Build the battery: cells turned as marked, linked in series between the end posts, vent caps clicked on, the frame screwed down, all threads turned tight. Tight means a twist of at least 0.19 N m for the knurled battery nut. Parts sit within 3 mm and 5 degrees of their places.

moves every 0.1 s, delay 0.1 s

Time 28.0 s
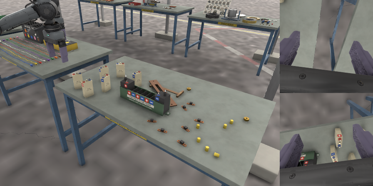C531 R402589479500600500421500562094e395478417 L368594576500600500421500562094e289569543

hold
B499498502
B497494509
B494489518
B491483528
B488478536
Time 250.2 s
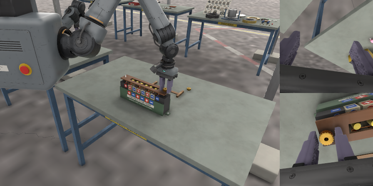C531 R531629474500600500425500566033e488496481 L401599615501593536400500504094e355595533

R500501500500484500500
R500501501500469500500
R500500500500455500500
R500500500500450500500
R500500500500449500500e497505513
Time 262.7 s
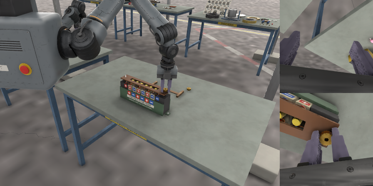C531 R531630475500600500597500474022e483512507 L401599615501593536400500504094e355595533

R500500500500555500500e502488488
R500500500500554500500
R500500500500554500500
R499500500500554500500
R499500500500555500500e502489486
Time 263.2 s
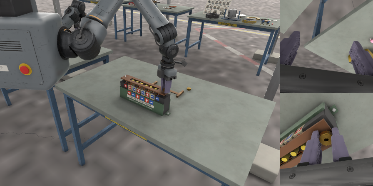C531 R531630474500600500528500404022e484507501 L401599615501593536400500504094e355595533

R499500500500555500500
R499499500500554500500
R499499500500554500500e503490486
R500499501500554500500
R500499501500554500500
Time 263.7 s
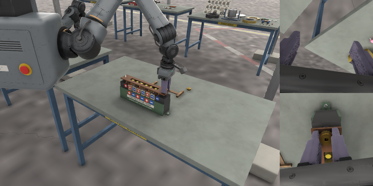C531 R531630474500600500432500427022e486501494 L401599615501593536400500504094e355595533

R500499501500555500500e502492484
R500499501500555500500
R500499501501554500500
R500499501501553499500
R500499501500548500500e503493484
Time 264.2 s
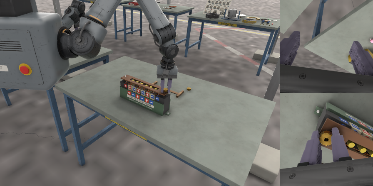C531 R531630474500600500402500521022e487498486 L401599615501593536400500504094e355595533

R500499501500540500510
R500499501500523500500
R500499501500508500500
hold
hold
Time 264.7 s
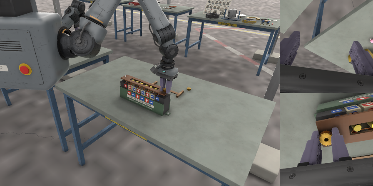C531 R531630475500600500423500564032e488496482 L401599615501593536400500504094e355595533

hold
R500500499500498500500
R500501499500493500500
R500501500500484500500
R500501500500469500500
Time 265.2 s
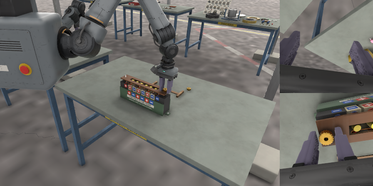C531 R531630474500600500418500558032e488497484 L401599615501593536400500504094e355595533

R500500500500456500500
R500500500500450500500e497505512
R500500500500448500500
R500500500500448500500
R500500500500449500500
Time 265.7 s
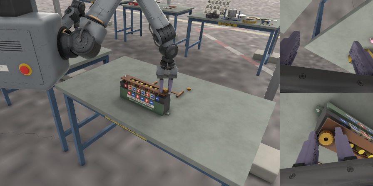C531 R531630474500600500403500475032e486500491 L401599615501593536400500504094e355595533

R500500500500449500500e498506511
R500500500500449500500
R500500500500449500500
R500500500500448500500
R500500500500448500500e498508511
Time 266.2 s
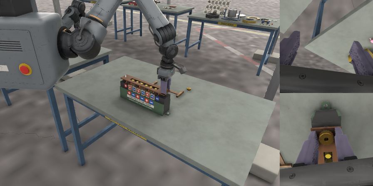C531 R531630474500600500466500406032e485504499 L401599615501593536400500504094e355595533

R501500500500449500500
R501500500500449500500
R500500500500449500500
R499500500500449500500e499508509
R499500500500448500500
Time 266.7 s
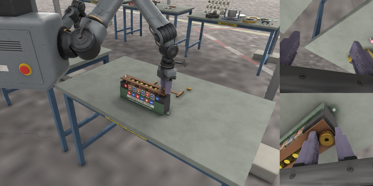C531 R531630475500600500558500419032e484509505 L401599615501593536400500504094e355595533

R500500500500448500500
R500500500500449500500e499510509
R500500500500449500500
R500500500500449500500
R500500500500449500500e499509507
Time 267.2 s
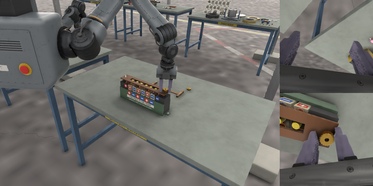C531 R531630475500600500600500503032e483515510 L401599615501593536400500504094e355595533

R500500500500449500500
R500500499500448500500
R500500500500448500500
R500500500500449500500e499509507
R500500500499450500500
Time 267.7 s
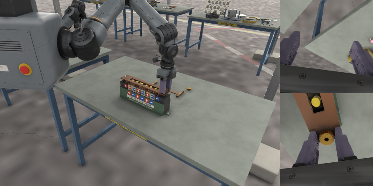C531 R531630475500600500554499584032e482521515 L401599615501593536400500504094e355595533

R500500500499453500500
R500500500500461500500e501507504
R500500500500477501500
R501500500500492500500
hold
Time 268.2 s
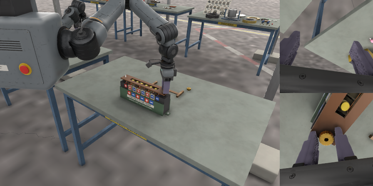C531 R531630474500600500490500600032e482524517 L401599615501593536400500504094e355595533

R499500500500500500467
hold
R500500500
hold
hold
hold
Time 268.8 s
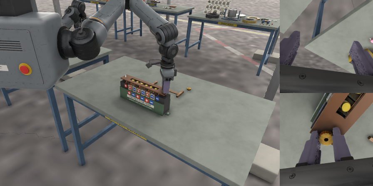C531 R531630474500600500490500600023e482524517 L401599615501593536400500504094e355595533

hold
hold
R500500500500514500500
R500500500500529500500
R500500500500541500500e501490493
R500500500500549500500
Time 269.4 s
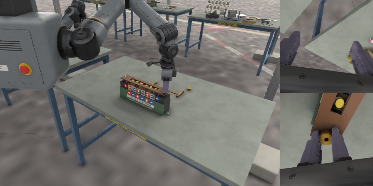C531 R531630474500600500528500596022e482522515 L401599615501593536400500504094e355595533

R500500500500553500500
R500500500500554500500e502488490
R500500500500555500500
R500500500500555500500
R500500500500554500500
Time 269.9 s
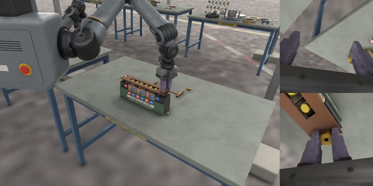C531 R531630475500600500597500526022e483516511 L401599615501593536400500504094e355595533

R500500500500554500500e502487489
R500500500500555500500
R500500500500555499500
R500500500500554499500e501489488
R500500500500554500500
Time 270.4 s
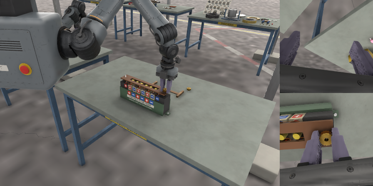C531 R531630474500600500572500431022e484510505 L401599615501593536400500504094e355595533

R500500500500554500500
R500500500500555500500
R499500500500555500500e502489486
R499500500500554500500
R499500500500554500500
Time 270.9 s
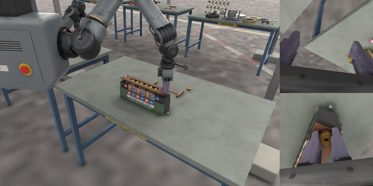C531 R531630474500600500488500401022e485505500 L401599615501593536400500504094e355595533

R500500500500554500500
R500500501500555500500e503490485
R500500501500555500500
R500500501500554500500
R500499501500554500500
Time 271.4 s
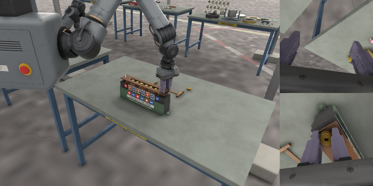C531 R531630474500600500405500469022e487500491 L401599615501593536400500504094e355595533

R500499501500554500500e503492483
R500499501500553499500
R500499501501548499500
R500499501501540500510
R500499501500524500500
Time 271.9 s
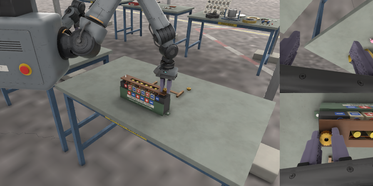C531 R531630474500600500418500557022e488497484 L401599615501593536400500504094e355595533

hold
hold
hold
hold
R500500499500499500500
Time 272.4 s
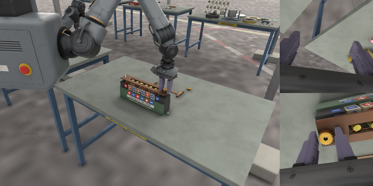C531 R531630475500600500422500563032e488497483 L401599615501593536400500504094e355595533

R500501499500493500500
R500501500500484500500
R500501500500469500500e500503506
R500500500500455500500
R500500500500450500500
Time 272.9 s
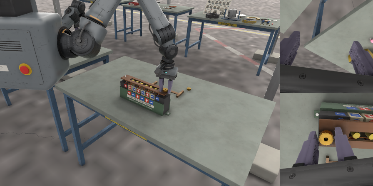C531 R531630474500600500403500522032e488498486 L401599615501593536400500504094e355595533

R500500500500449500500
R500500500500449500500e498506512
R500500500500448500500
R500500500500448500500
R500500500500449500500
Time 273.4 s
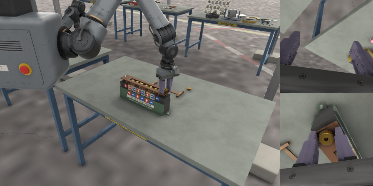C531 R531630474500600500427500432032e486502494 L401599615501593536400500504094e355595533

R500500500500449500500e498507511
R500500500500449500500
R500500500500449500500
R500500500500449500500e498509511
R500500500500449500500
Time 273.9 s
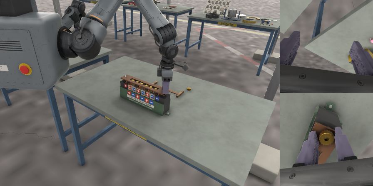C531 R531630475500600500515500401032e484506501 L401599615501593536400500504094e355595533

R500500500500448500500
R500500500500448500500e499509510
R500500500500449500500
R500500500500449500500
R500500500500449500500e499510509
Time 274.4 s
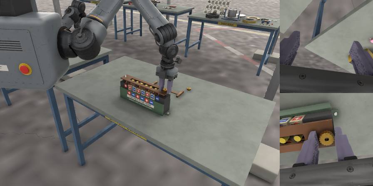C531 R531630475500600500590500457032e483512508 L401599615501593536400500504094e355595533

R500500500500449500500
R500500499500448500500
R500500500500448500500e499510507
R500501500500449500500
R500500500500449500500
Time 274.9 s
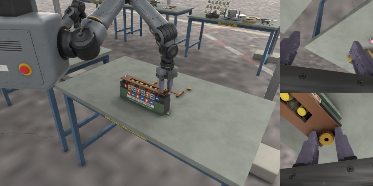C531 R531630474500600500586500551032e482518512 L401599615501593536400500504094e355595533

R500500500500449500500e500509507
R500500500500449500500
R500500500500449500500
R500500500500453500500
R500500500500461500500e499507504
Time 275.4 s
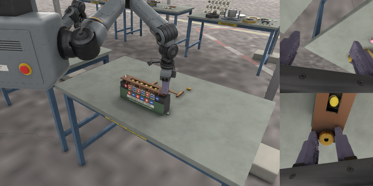C531 R531630474500600500510500600032e482524517 L401599615501593536400500504094e355595533

R500500500500477500500
hold
R500500500499499500500
R500500500500500500468
R500500500500500500500
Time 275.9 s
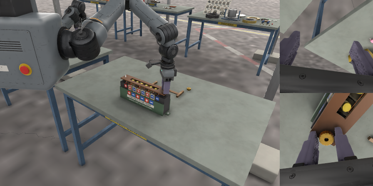C531 R531630475500600500489500599032e482525517 L401599615501593536400500504094e355595533

hold
hold
hold
hold
R500500500500513500500
R500500500500528500500
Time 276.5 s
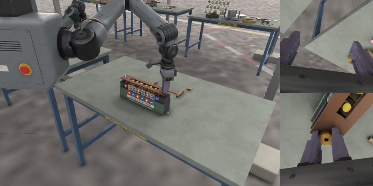C531 R531630474500600500491500600022e482525517 L401599615501593536400500504094e355595533

R500500500500541500500e502489492
R500500500500550500500
R500500500500554500500
R500500500500554500500
R500500500500554500500e502488490
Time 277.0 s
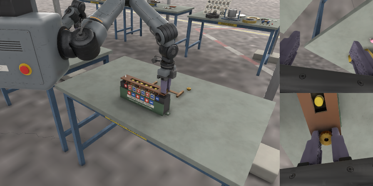C531 R531630474500600500577500564022e482519513 L401599615501593536400500504094e355595533

R500500500500555500500
R500500500500555500500
R500500500500554500500e502488489
R500500500500554500500
R500500500500554500500
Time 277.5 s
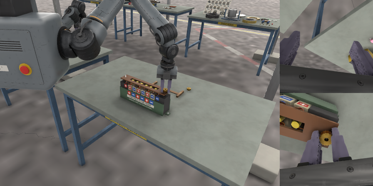C531 R531630474500600500594500467022e483512508 L401599615501593536400500504094e355595533

R500500500500554499500
R500500500500555499500e502488487
R500500500500555500500
R499500500500554500500
R499500500500554500500
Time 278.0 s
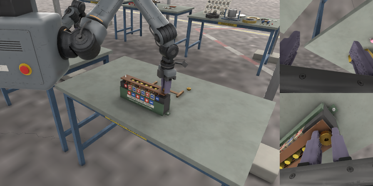C531 R531630474500600500520500402022e484507502 L401599615501593536400500504094e355595533

R499500500500555500500e503489486
R499500500500555500500
R500500500500553500500
R501500500500540500500
R501500500500526500500
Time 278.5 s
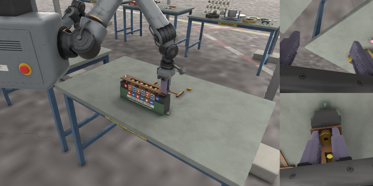C531 R531630474500600500433500425022e486502495 L401599615501593536400500504094e355595533

R500500500500519500500
R500500500500519500500e500495492
R500500500500499500500
hold
hold
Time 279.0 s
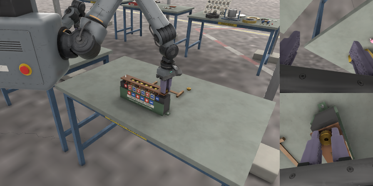C531 R531630474500600500424500434022e486502494 L401599615501593536400500504094e355595533

hold
hold
R500500501500506500500
R500500501500512500500
R500500500500515500500
R500500500500513500500
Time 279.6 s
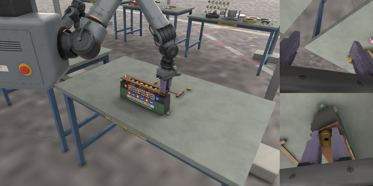C531 R531630475500600500417500445022e486501493 L401599615501593536400500504094e355595533

R500500500500508500500
hold
hold
R500500500500501500511
hold
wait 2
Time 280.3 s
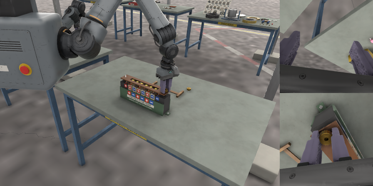C531 R531630475500600500413500450026e486501493 L401599615501593536400500504094e355595533

hold
hold
R500498500500500500504
R500488500
R501476501500498500500
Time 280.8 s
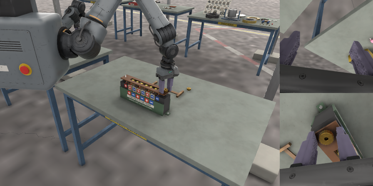C531 R531628474500600500413500451038e485500492 L401599615501593536400500504094e355595533

R505469506500488500500
R510471512500477500500
R515492519500468500500
R519515524500462500500
R521525526500459500500
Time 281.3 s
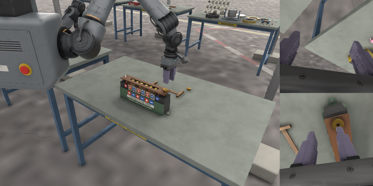C531 R537621482500600500445500417038e481500496 L401599615501593536400500504094e355595533

R522523528500459500500
R523521529500459500500e517525515
R523519529501459500500
R523518529501460500500
R524518529501460500500
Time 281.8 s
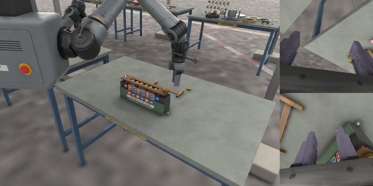C531 R550633498499600500520500402038e490515505 L401599615501593536400500504094e355595533

R524518530501459500500
R524517530501459499500
R524517530500459499500
R523518530500459500500
R523518530501459500500
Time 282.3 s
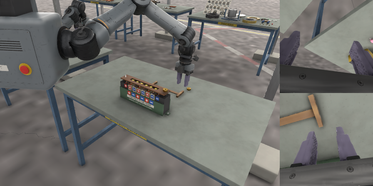C531 R563642515499600499583500445038e498533510 L401599615501593536400500504094e355595533

R524518530501460500500
R525518531501464499500
R524518530501470499500
R519515524501482500500
R514510517501492500500
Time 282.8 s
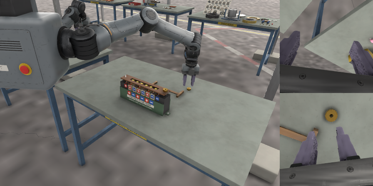C531 R575652530499600500600501501038e509553505 L401599615501593536400500504094e355595533

R508505509
R503501503
hold
hold
R500510502
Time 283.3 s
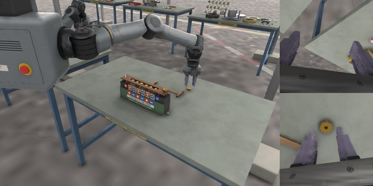C531 R577653533500600500600500503038e511557503 L401599615501593536400500504094e355595533

R500519504
R500521502
R500518501
R501510500
hold
